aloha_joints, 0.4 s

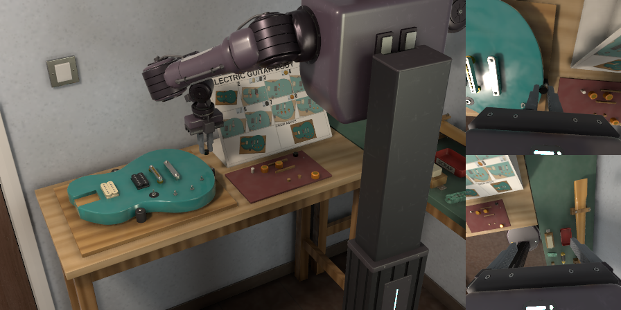R joints -12 120 15 124 -73 25 135, 377 -346 408, 0 0 -100, 0 -100 0, 110. L joints 55 45 -75 80 -74 -21 123, 486 262 120, 0 0 -100, 8 -100 0, 17. Torso joints 924. Base. Camera -990 733 1045, 80 -30 -52, -37 -93 -3
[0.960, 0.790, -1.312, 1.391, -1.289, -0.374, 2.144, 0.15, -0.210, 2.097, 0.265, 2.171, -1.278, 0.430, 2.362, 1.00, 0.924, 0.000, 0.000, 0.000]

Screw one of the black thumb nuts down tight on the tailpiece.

[0.993, 0.860, -1.290, 1.209, -1.268, -0.281, 1.907, 0.00, -0.210, 2.097, 0.265, 2.170, -1.278, 0.430, 2.362, 1.00, 0.924, 0.000, 0.000, 0.000]
